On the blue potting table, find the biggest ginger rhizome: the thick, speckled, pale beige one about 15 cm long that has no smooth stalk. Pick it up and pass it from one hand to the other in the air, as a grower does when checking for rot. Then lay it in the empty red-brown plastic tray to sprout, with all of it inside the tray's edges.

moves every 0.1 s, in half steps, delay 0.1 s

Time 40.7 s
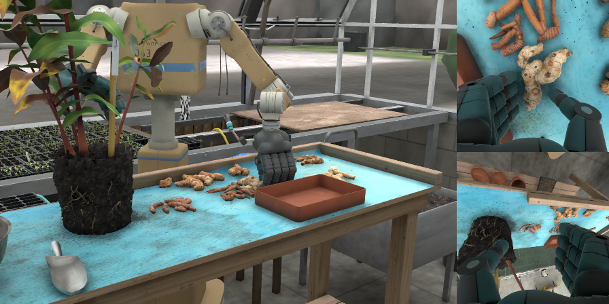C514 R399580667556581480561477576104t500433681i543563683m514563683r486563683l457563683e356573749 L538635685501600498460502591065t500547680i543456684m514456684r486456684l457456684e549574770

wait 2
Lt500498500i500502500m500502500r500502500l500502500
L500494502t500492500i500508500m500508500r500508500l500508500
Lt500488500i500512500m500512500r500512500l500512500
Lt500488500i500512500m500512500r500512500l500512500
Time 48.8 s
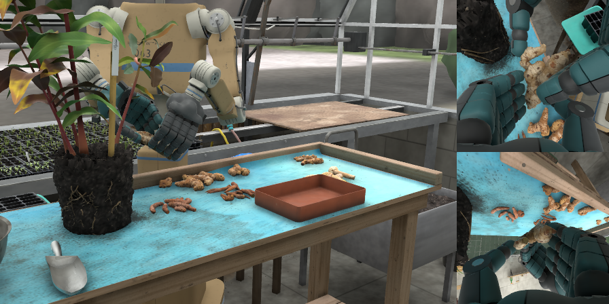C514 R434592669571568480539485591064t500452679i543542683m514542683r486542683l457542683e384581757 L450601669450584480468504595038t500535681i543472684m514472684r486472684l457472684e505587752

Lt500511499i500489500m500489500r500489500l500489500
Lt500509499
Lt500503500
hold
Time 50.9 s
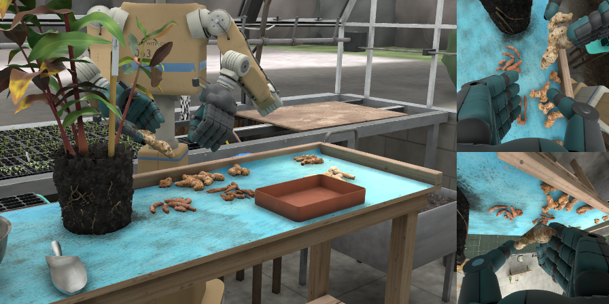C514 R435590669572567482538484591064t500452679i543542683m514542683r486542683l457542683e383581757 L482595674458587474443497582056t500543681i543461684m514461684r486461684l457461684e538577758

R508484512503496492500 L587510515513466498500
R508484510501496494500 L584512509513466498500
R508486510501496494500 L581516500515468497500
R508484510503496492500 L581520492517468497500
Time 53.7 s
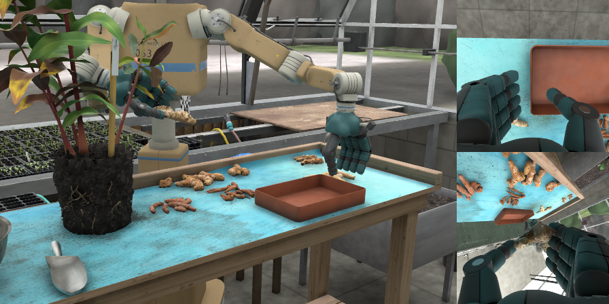C514 R447573680589545504513466593064t500452680i543542683m514542683r486542683l457542683e382579753 L594617669500600494422496438056t500543681i543461684m514461684r486461684l457461684e563545751

hold
L499500504t500494500i500506500m500506500r500506500l500506500
L500506502498502500500t500489500i500511500m500511500r500511500l500511500
L500516498498504500500t500488500i500512500m500512500r500512500l500512500
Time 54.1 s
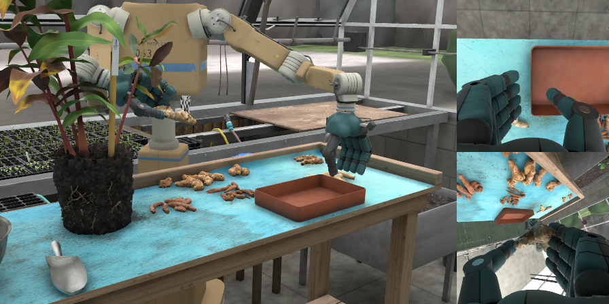C514 R447573680589545504513466593064t500452680i543542683m514542683r486542683l457542683e382579753 L595618668500600494421496439048t500540681i543465684m514465684r486465684l457465684e562546751

L500522498498504500500t500488500i500510500m500510500r500510500l500510500
L500524500t500494498i500502499m500502499r500502499l500502499
L499524504t500498500i500502500m500502500r500502500l500502500
L497522506t500498500
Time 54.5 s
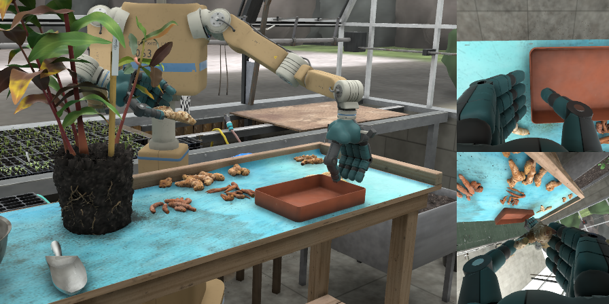C514 R447573680589545504513466593064t500452680i543542683m514542683r486542683l457542683e382579753 L596623667499600493420495440031t500530680i543473683m514473683r486473683l457473683e560547748

L495524507t500491498i500504499m500504499r500504499l500504499
L497522506t500499500i500502500m500502500r500502500l500502500
L497520506t500497499
L495512505t500492497i500504499m500504499r500504499l500504499
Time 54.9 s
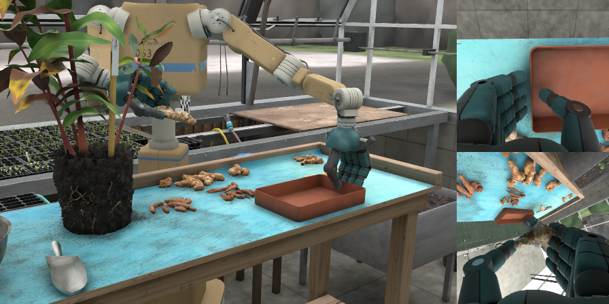C514 R447573680589545504513466593064t500452680i543542683m514542683r486542683l457542683e382579754 L596630667500600493420495440026t500527679i543475683m514475683r486475683l457475683e557549746

L495506505t500499500i500500501m500500501r500500501l500500501
Lt500495499i500502500m500502500r500502500l500502500
Lt500504502i500498501m500498501r500498501l500498501
L497494506i500499500m500499500r500499500l500499500
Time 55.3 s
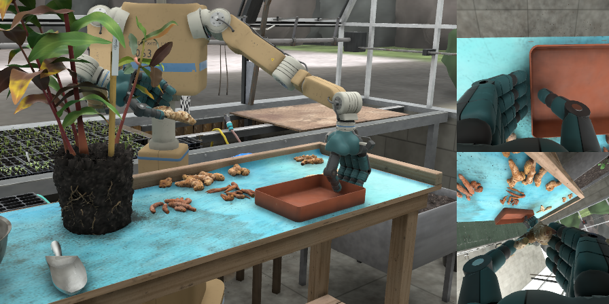C514 R447573680589545504513466593064t500452680i543542683m514542683r486542683l457542683e382579753 L595632667500600493420496440023t500525679i543476683m514476683r486476683l457476683e557550746

hold
L495494505t500499501i500503500m500503500r500503500l500503500
Lt500496500i500505500m500505500r500505500l500505500
hold
Lt500495500i500505500m500505500r500505500l500505500
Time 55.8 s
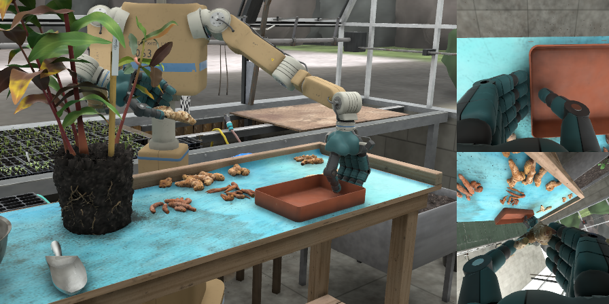C514 R447573680589545504513466593064t500452680i543542683m514542683r486542683l457542683e382579753 L595632667500600493420496440020t500525680i543479683m514479683r486479683l457479683e557550746

Lt500496500i500505500m500505500r500505500l500505500
Lt500496500i500505500m500505500r500505500l500505500
Lt500496500i500505500m500505500r500505500l500505500
Lt500496500i500505500m500505500r500505500l500505500
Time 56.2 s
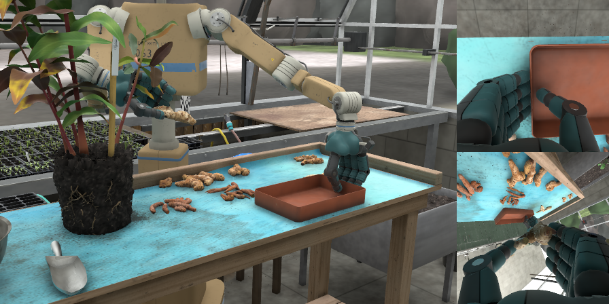C514 R447573680589545504513466593064t500452680i543542683m514542683r486542683l457542683e382579753 L595632667500600493420496440009t500520680i543485684m514485684r486485684l457485684e557550746

Lt500496500i500505500m500505500r500505500l500505500
Lt500496500i500505500m500505500r500505500l500505500
Lt500496500i500505500m500505500r500505500l500505500
Lt500501500i500501500m500501500r500501500l500501500
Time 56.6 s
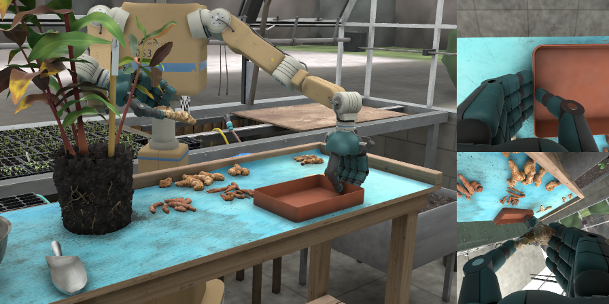C514 R447573680589545504513466593064t500452680i543542683m514542683r486542683l457542683e382579753 L595632667500600493420496440000t500517680i543491684m514491684r486491684l457491684e557550746

Lt500493497i500502498m500502498r500502498l500502498
Lt500486493i500505497m500505497r500505497l500505497
Lt500480490i500508496m500508496r500508496l500508496
hold
Lt500482492
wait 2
Lt500483492
hold
L495492507
L495490507
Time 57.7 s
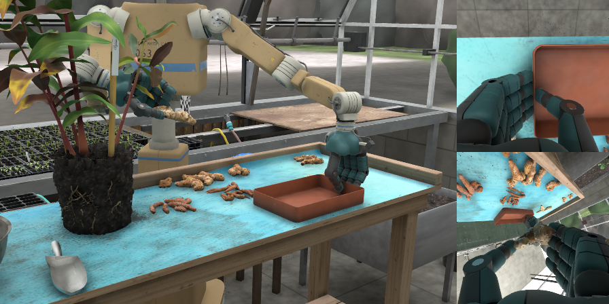C514 R447573680589545504513466593064t500452680i543542683m514542683r486542683l457542683e382579753 L595632668500600493420496440000t500515679i543491683m514491683r486491683l457491683e557550746

hold
hold
hold
L495488505498500502500
L495480505495500503500
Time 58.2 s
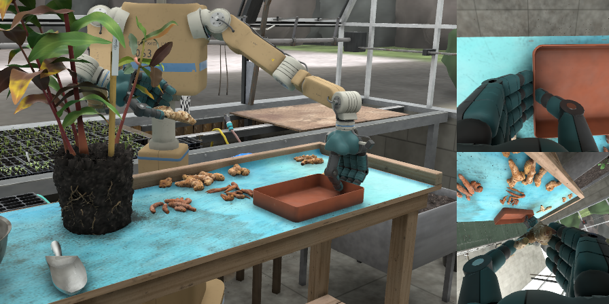C514 R447573680589545504513466593064t500452680i543542683m514542683r486542683l457542683e382579753 L595631668500600493420496440000t500515679i543491683m514491683r486491683l457491683e557550747

L497468508495500507500
L495458507492498511500
L493448507490498512500
L490442510490500512500
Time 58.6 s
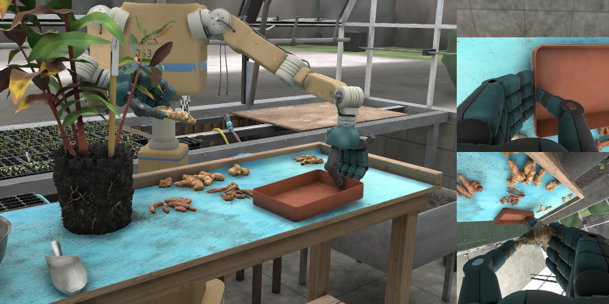C514 R447573680589545504513466593064t500452680i543542683m514542683r486542683l457542683e382579753 L594625668495599489421489440000t500515679i543491683m514491683r486491683l457491683e562548752

L488438510489500514500
R497496504 L488440510489500514500
L488446508489500514500
L488454508492500513500
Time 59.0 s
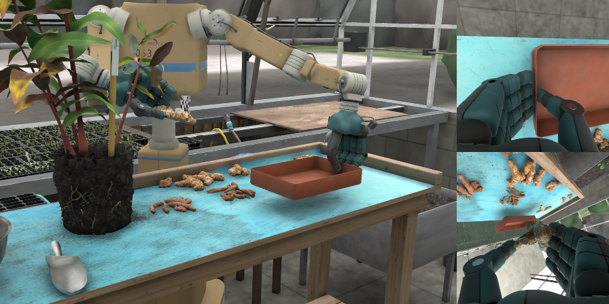C514 R447573681589545504513466593064t500452680i543542683m514542683r486542683l457542683e382579753 L592614669486597482422478441000t500515679i543491683m514491683r486491683l457491683e569542759

L491464506494500509500
L493474505
L495486505497500504500
hold
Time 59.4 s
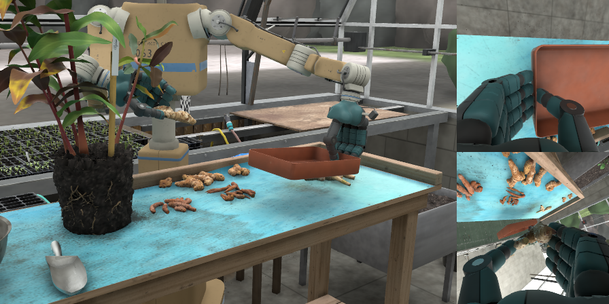C514 R447573680589545504513466593064t500452680i543542683m514542683r486542683l457542683e382579753 L591608670481596479423472442000t500515679i543491683m514491683r486491683l457491683e571539762

hold
hold
hold
hold
